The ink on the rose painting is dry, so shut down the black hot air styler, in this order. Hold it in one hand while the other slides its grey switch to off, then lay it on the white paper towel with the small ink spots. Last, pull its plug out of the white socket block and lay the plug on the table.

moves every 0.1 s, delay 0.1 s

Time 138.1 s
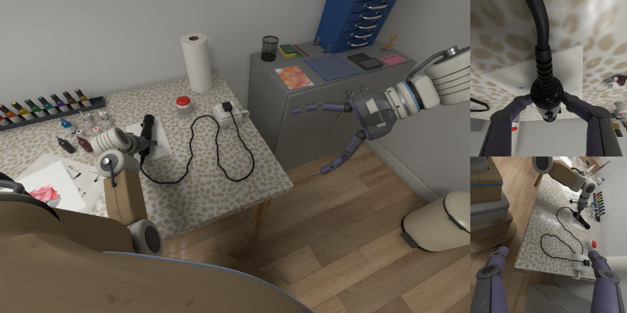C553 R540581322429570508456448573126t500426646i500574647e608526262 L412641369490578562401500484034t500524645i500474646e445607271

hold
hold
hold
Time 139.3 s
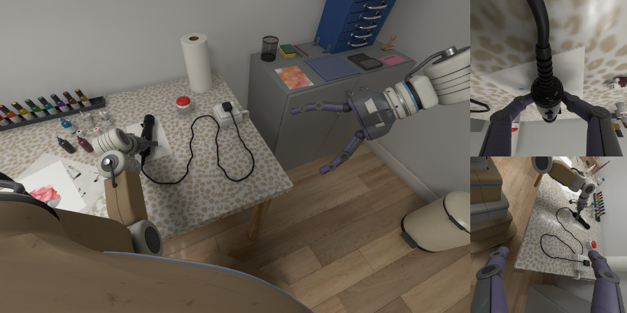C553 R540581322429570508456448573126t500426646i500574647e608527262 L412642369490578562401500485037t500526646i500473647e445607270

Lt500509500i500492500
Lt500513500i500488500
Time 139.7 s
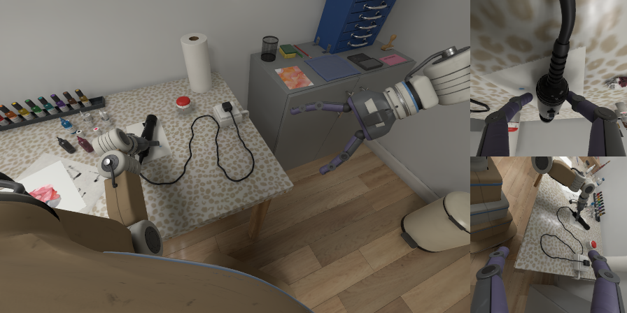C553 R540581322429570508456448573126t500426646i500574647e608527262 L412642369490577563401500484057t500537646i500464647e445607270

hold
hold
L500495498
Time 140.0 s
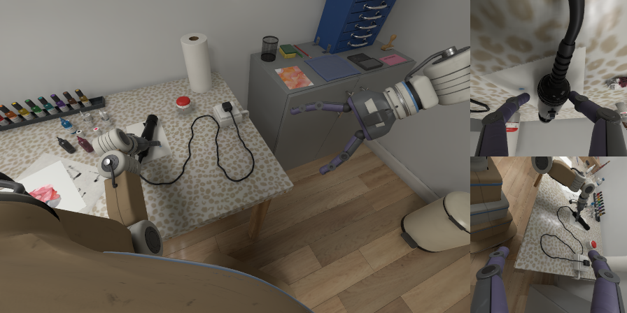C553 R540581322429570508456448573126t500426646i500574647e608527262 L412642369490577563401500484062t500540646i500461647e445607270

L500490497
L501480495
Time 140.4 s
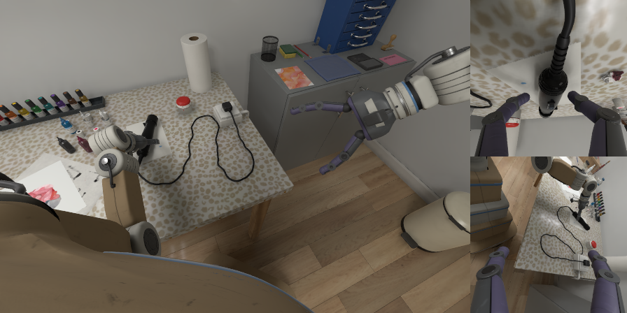C553 R540581322429570508456448573126t500426646i500574647e608527262 L413637367490577563401500484062t500540646i500461647e445607270

L517462503500499499500
L529466513500498499500
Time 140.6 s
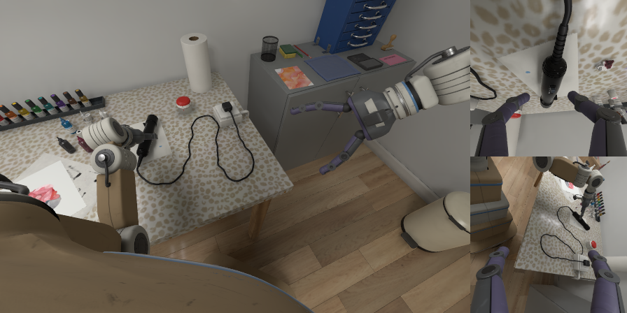C553 R540581322429570508456448573126t500426646i500574647e607527262 L415628367490577563401500483062t500540646i500461647e439608269

L540473521500497499500
L545476525500496498500
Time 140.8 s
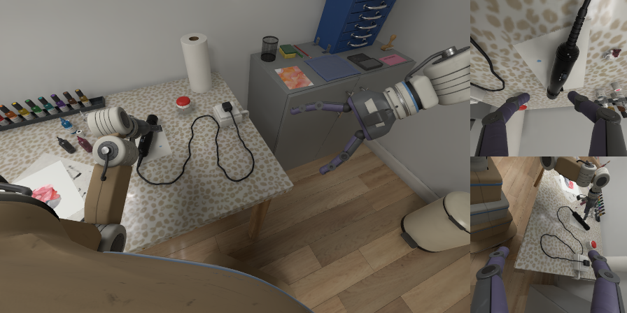C553 R540581322429570508456448573126t500426646i500574647e608527262 L421622370489577562402501481062t500540646i500461647e425607272

L548476528500496497500
L549475529500495497500
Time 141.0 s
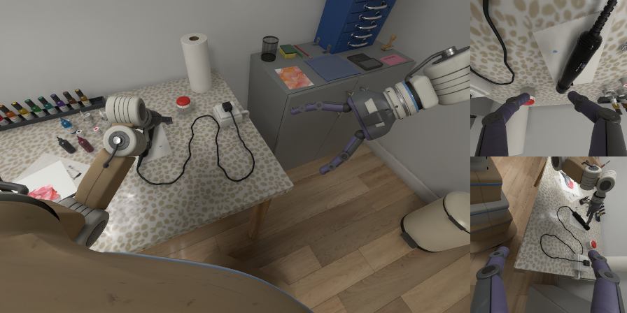C553 R540581322429570508456448573126t500426646i500574647e608527262 L431618376487578562402502478062t500540646i500461647e414602281

L549475529500496498500
R501498498 L548474528500496498500
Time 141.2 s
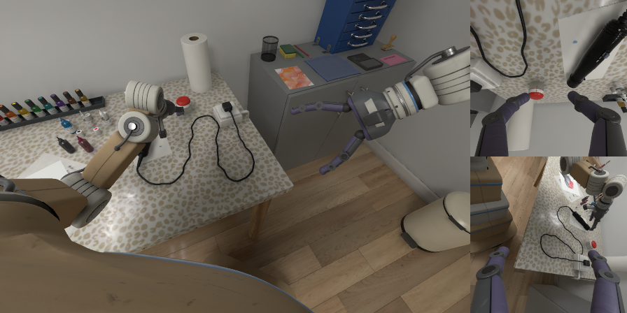C553 R540581322429570508456448573126t500426646i500574647e608527262 L440614382486578561403503474062t500540646i500461647e414597293

L549474528500496498500
L550474529501496498500
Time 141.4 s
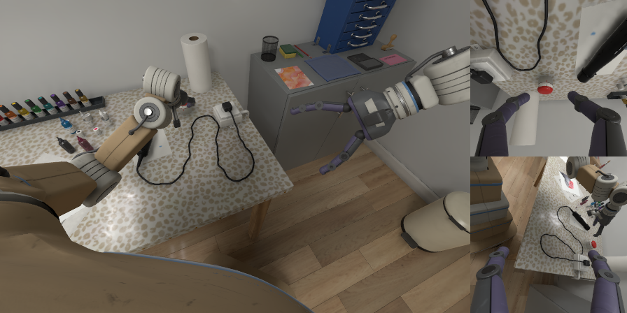C553 R540581322429570508456448573126t500426646i500574647e608527262 L450609387485578560404504471062t500540646i500461647e418592302

L548475528501496498500
L548475528501496498500
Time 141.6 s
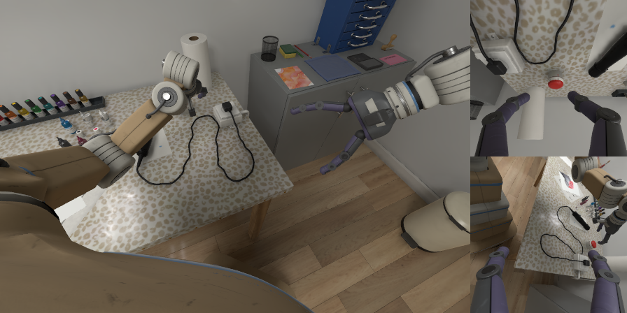C553 R540581322429570508456448573126t500426646i500574647e608526261 L460605393483578560405504468062t500540646i500461647e426587311

L548475528500496498500
L548475527500496497500
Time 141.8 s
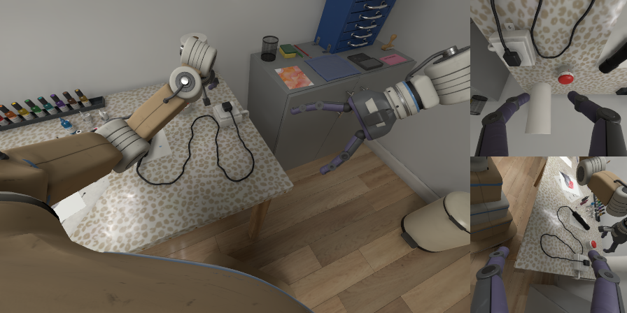C553 R540581322429570508456448573126t500426646i500574647e608526261 L469600399482578560406505465062t500540646i500461647e435581316

L545476526501496497500
L538480522501497498500
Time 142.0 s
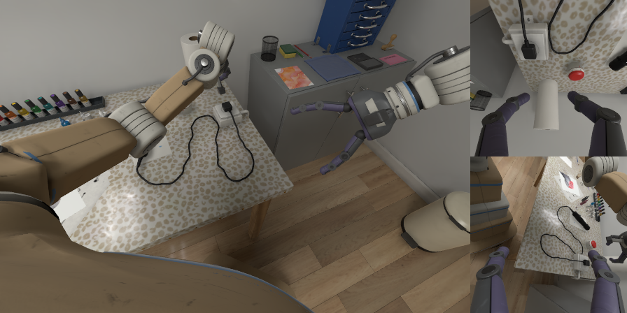C553 R540581322429570508456448573126t500426646i500574647e607526261 L479596405482579559408507462062t500540646i500461647e446572321

L528485515
R499499498 L516491507501499499500
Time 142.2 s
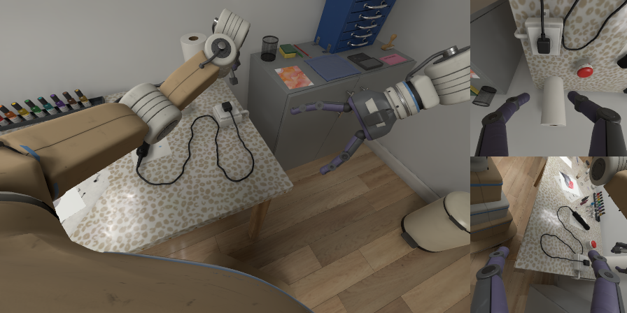C553 R540581322429570508456448573126t500426646i500574647e607526261 L486592410481579558409508459062t500540646i500461647e456563322

L506496502
hold
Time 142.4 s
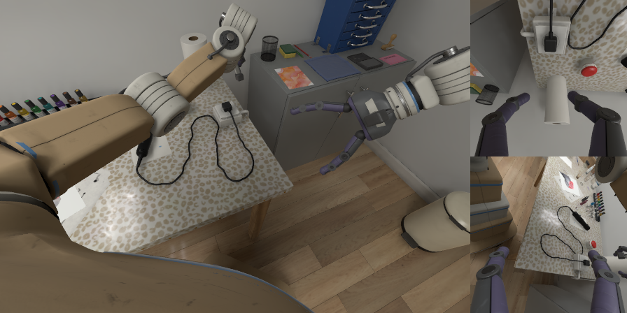C553 R540581322429570508456448573126t500426646i500574647e607527261 L489591411481579559409508459062t500540646i500461647e461558323

hold
hold
L499498498
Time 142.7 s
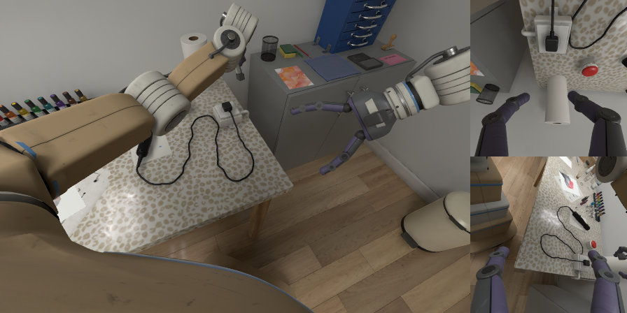C553 R540581322429570508456448573126t500426646i500574647e607527261 L489591411481579559409509459062t500540646i500461647e461558323

hold
R499502499e497506503 L499502498e505499499
R499509499e497517504 L499509498e503507500
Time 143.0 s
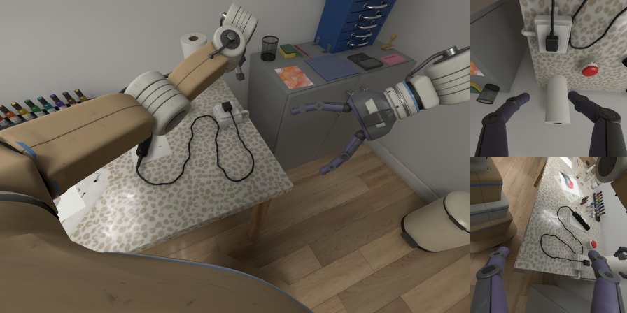C553 R540581322429570508456448573126t500426646i500574647e607527261 L489591412481578559409509459062t500540646i500461647e461558323

R500517498e496528505 L499517498e500516502
R500523498e497533505 L498523498e498522502
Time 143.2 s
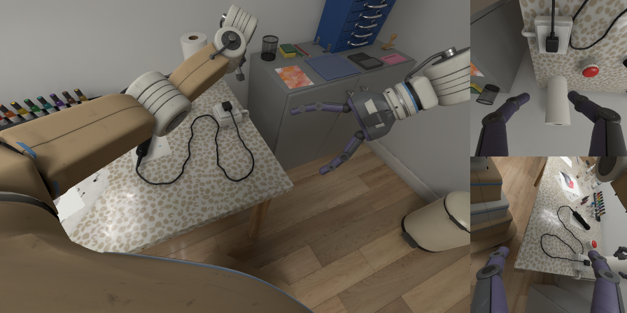C553 R540581322429570508456448573126t500426646i500574647e607528262 L489591412481578559409509459062t500540646i500461647e462558322

R499527499e496535505 L499527498e499524502
R499525499e496532505 L499524498500501500500e500522502
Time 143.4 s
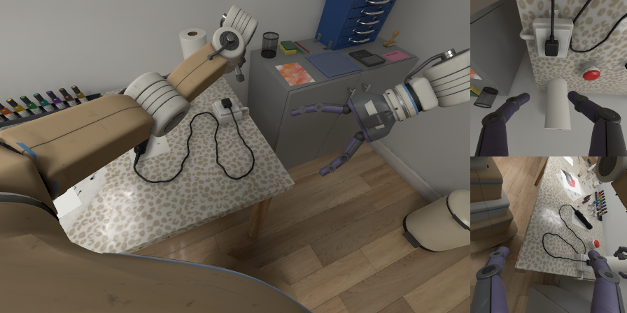C553 R540582321429570508456448573126t500426646i500574647e607531262 L489592411481579559409509459062t500540646i500461647e460558322

R499521498e497528505 L498520498e500520502
R499517498e497523504 L498516498500500500500e501518502
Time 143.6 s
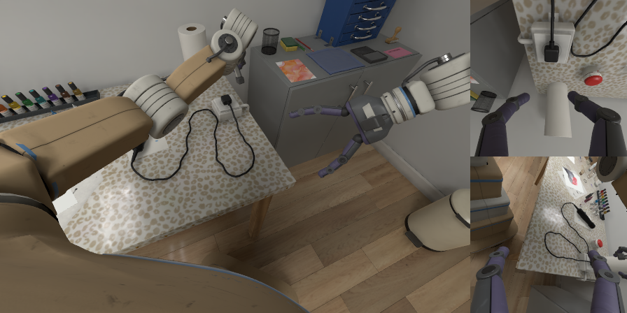C553 R540583321429570508456448573126t500426646i500574647e607533262 L489593411481579559409508459062t500540646i500461647e460559322

R499518498e497524504 L499518498e501518502
R499518498e497524504 L499518498e501518503
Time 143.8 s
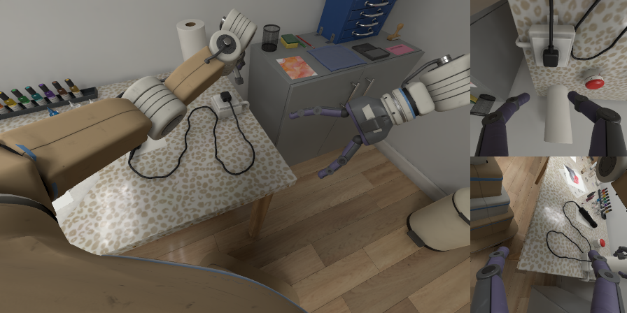C553 R539583321429570508457448573126t500426646i500574647e606534262 L489593410481579559409508460062t500540646i500461647e459560322

R499519498e497525504 L499518498e500519502
R499518498e497524504 L499517498e500519503
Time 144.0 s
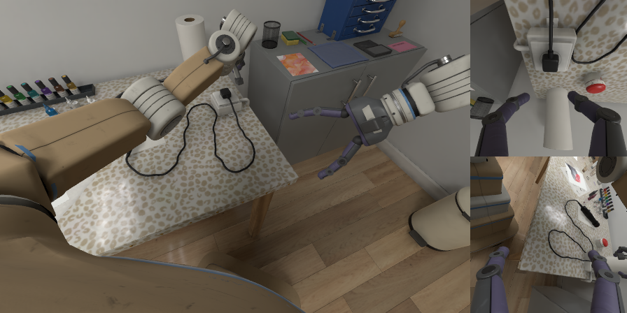C553 R539583320429570508456448573126t500426646i500574647e606536262 L488593410481579559409508459062t500540646i500461647e458560322

R500518498e497526504 L499518498e500520503
R500516498e497525505 L499516498e500519503
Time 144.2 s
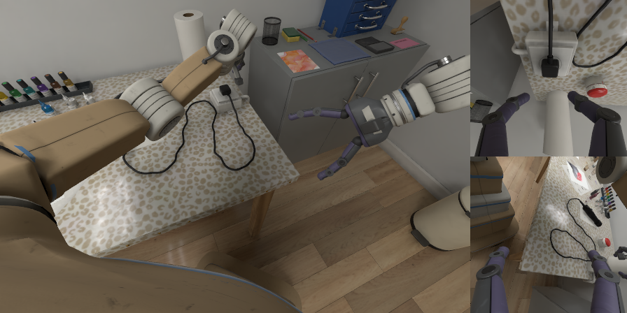C553 R539583319429570508456448573126t500426646i500574647e606537262 L488593409481579559409508459062t500540646i500461647e458561322

R499512498e497522505 L499510498e500517504
Re496514505
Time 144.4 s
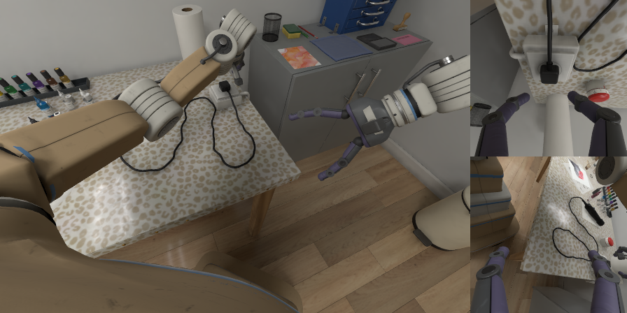C553 R539583319429570508456448573126t500426646i500574647e606538262 L488593409481579559409508459062t500540646i500461647e457561322

hold
hold
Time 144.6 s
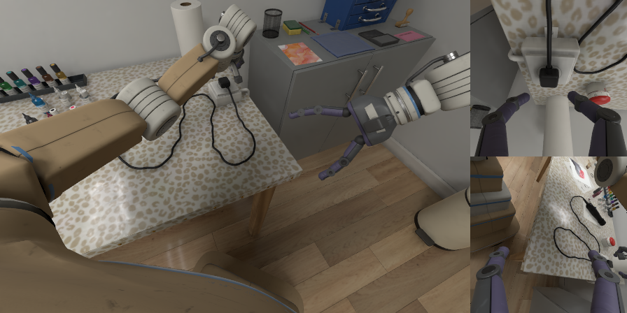C553 R538581318429570508456448573126t500426646i500574647e605538262 L488591408481579559409508459062t500540646i500461647e456560322

hold
hold
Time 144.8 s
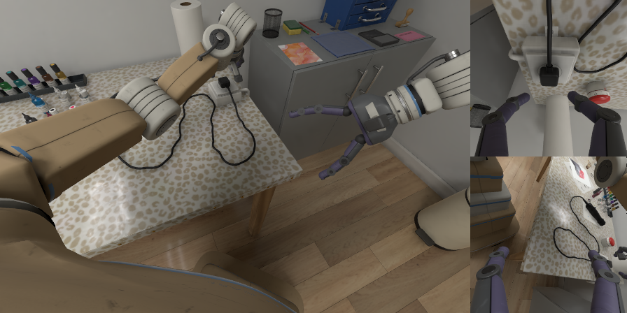C553 R538581318429570508456448573126t500426646i500574647e605538262 L488590408481579559409508459062t500540646i500461647e456560322

R500499499 L499505499499501501500t500495500i500505500
L499512500498502501500
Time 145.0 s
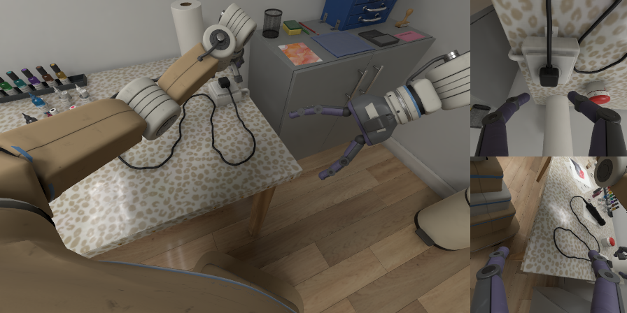C553 R538581318429570508456448573126t500426646i500574647e605538262 L488590408481579559409508459062t500540646i500461647e456560322

L499518500497503502500t500495500i500505500
L499522499496502502500t500496500i500507499
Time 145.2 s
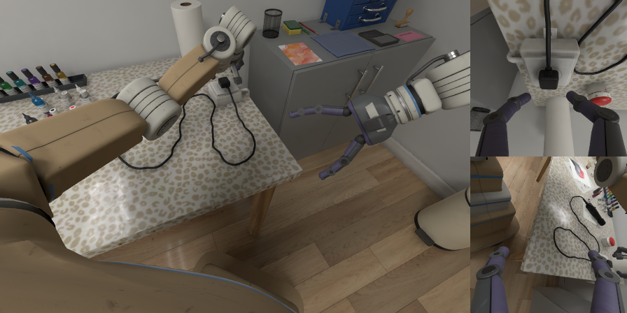C553 R539581318429570508456448573126t500426646i500574647e605538262 L488593408481579558408507460056t500536646i500464647e457560322

L499517499t500485497i500522494
L499510499499501500500t500494499i500509498
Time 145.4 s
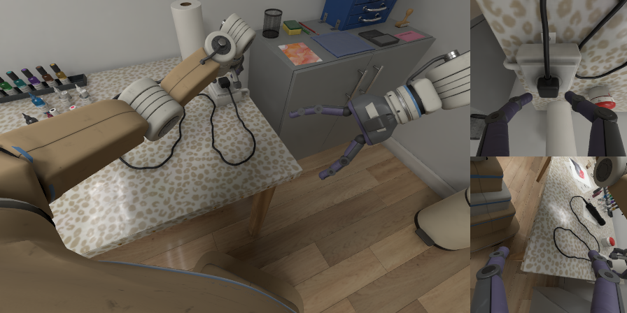C553 R539581318429570508456448573126t500426646i500574647e605538262 L488598409481581556408504462051t500534646i500467647e458560322

L499503498t500503501i500495501
Lt500509502i500489503
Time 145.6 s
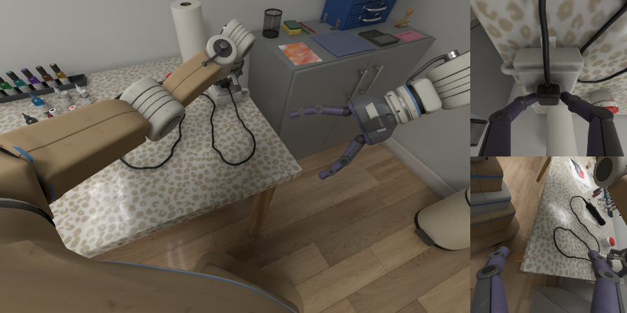C553 R539581318429570508456448573126t500426646i500574647e605538262 L488600409481581555408504462033t500526644i500476644e458560322

Lt500506501
Lt500504501i500497501
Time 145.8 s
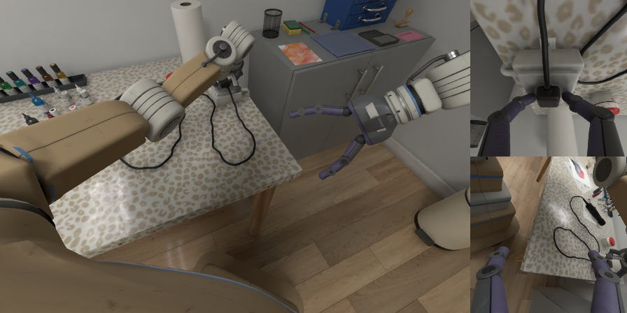C553 R539581318429570508456448573126t500426646i500574647e605538262 L488601409481581555407504463045t500531646i500470646e458561322

hold
hold
Lt500495500i500506500
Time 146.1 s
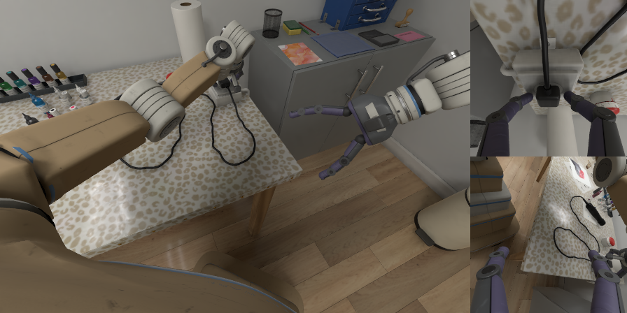C553 R539581318429570508456448573126t500426646i500574647e605538262 L488601409481581555407504463050t500534646i500466647e458561322

hold
Lt500495500i500506500
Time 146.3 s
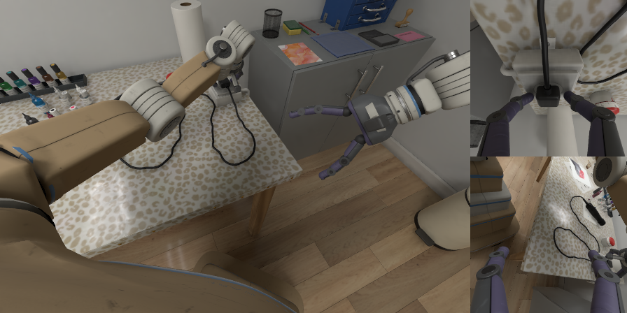C553 R539581318429570508456448573126t500426646i500574647e605538262 L488601409481581555407504462047t500532646i500469647e458561322

Lt500494500i500506500
Lt500494500i500506500
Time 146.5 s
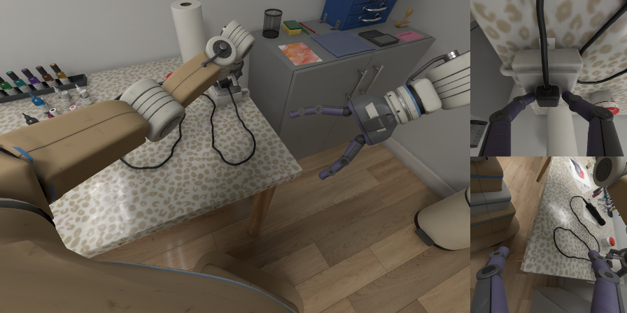C553 R539581319429570508456448573126t500426646i500574647e605538262 L488601409481581555407504462041t500530646i500472647e458561322

Lt500494500i500506500
Lt500494499i500501499
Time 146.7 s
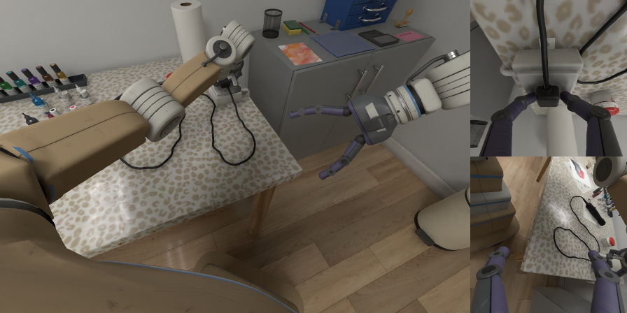C553 R539581319429570508456448573126t500426646i500574647e605538262 L488601409481581555407503463035t500526646i500474647e458561322

Lt500494499
Lt500490497i500516495
Lt500474489i500540481
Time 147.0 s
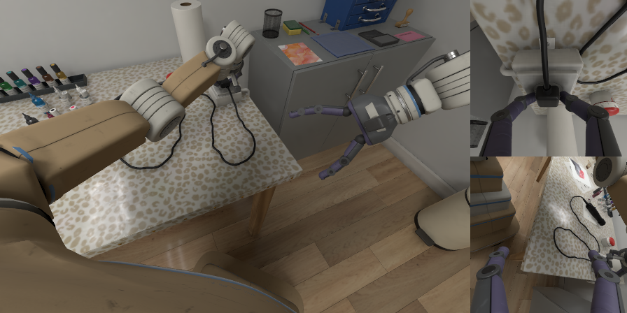C553 R539581318429570508456448573126t500426646i500574647e605538262 L488601409481581555407503462032t500523646i500475647e458561322

Lt500461477i500556461
Lt500458473i500558454
L499497498i500557455
L499495498t500459474
L500490498t500461477i500556459
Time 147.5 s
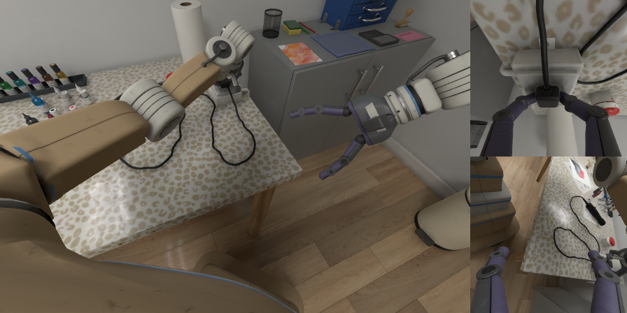C553 R539581318429570508456448573126t500426646i500574647e605538262 L488601409481581555407504463028t500522645i500477646e458561321

L500484498t500461476i500556458
L500477495t500459474i500558455
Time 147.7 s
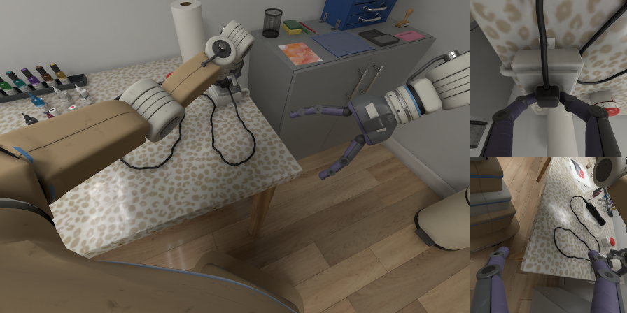C553 R539581318429570508456448573126t500426646i500574647e605538262 L487601408481581555407503463028t500522645i500477646e458561321

L501470490
L503477478501499501500
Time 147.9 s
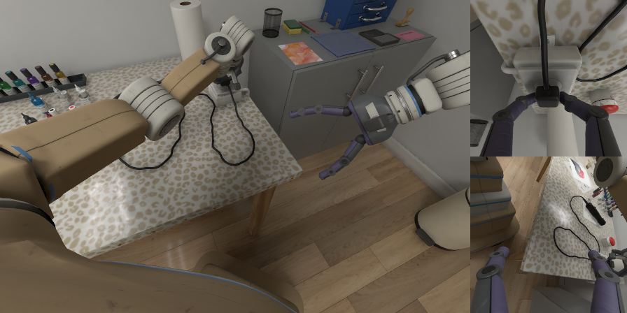C553 R539581318429570508456448573126t500426646i500574647e605538262 L488597408481581555407504463028t500522645i500477646e457560321

L507488464t500463478i500555461
L510498453t500460475i500558455
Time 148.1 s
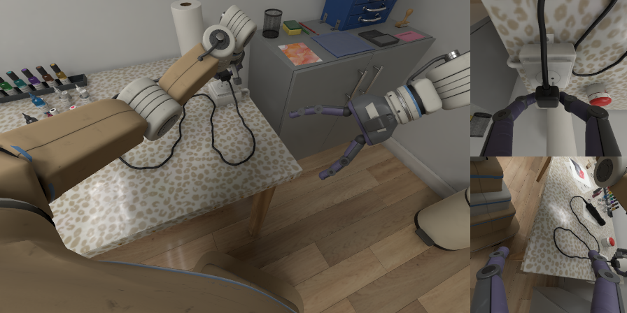C553 R539581318429570508456448573126t500426646i500574647e605538262 L488592405481581556407504462028t500521645i500476646e456561322

L511506448499500500500
L509518455
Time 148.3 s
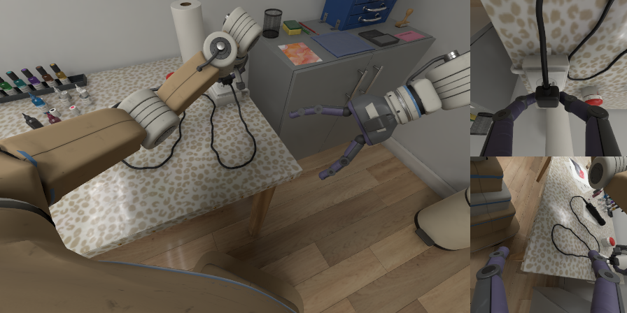C553 R539581318429570508456448573126t500426646i500574647e605538262 L490591396480580556407504462028t500521645i500477646e454567320

L506529470
L502534485
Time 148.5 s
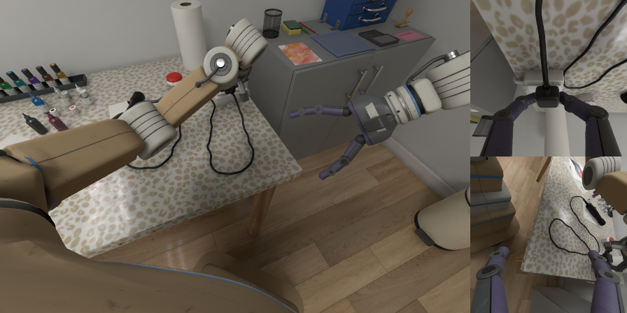C553 R539581318429570508456448573126t500426646i500574647e605538262 L493594387481580556407504463028t500521645i500477646e452572318

L500532494t500464479i500554462
L499524498t500469484i500548470
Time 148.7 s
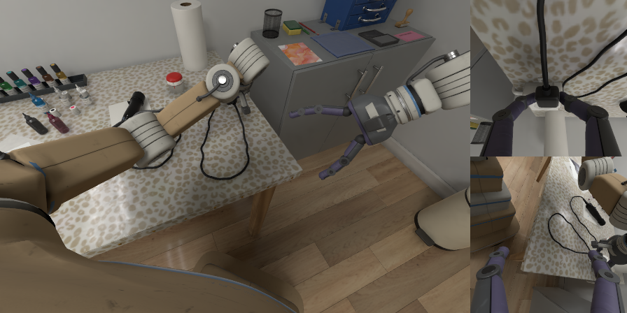C553 R539581319429570508456448573126t500426646i500574647e605538263 L493601384480581556408504462028t500521645i500477646e451576316

L499514499t500474488i500542478
Lt500480492i500534485
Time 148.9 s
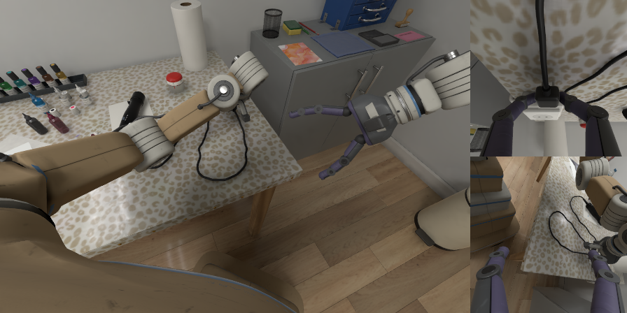C553 R539581318429570508456448573126t500426646i500574647e605538262 L493607383480581556408503462028t500522645i500476646e450578315

L500501498t500480493i500533486
L500499499
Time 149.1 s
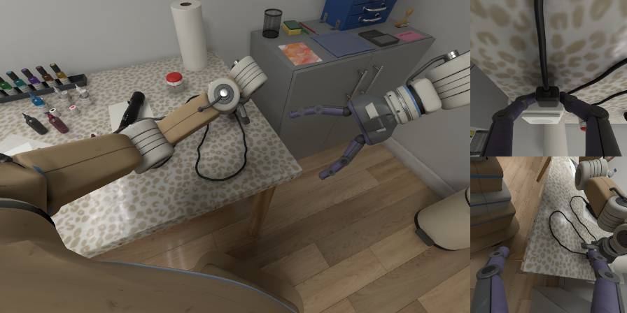C553 R539581318429570508456448573126t500426646i500574647e605538262 L493609383480581555408503462029t500522645i500477646e450578314

hold
Lt500474489i500538481
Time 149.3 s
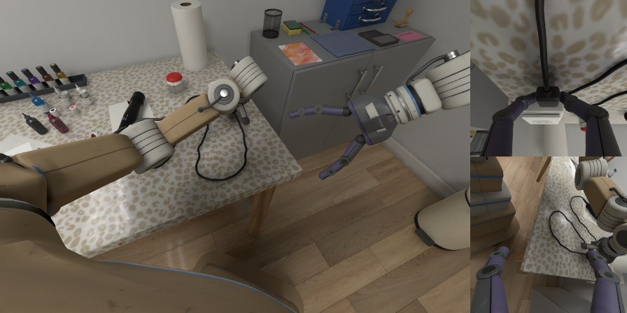C553 R539581318429570508456448573126t500426646i500574647e605538263 L493609383480581555408503462029t500523646i500477646e450579314

Lt500482493i500528489
Lt500493498i500511497
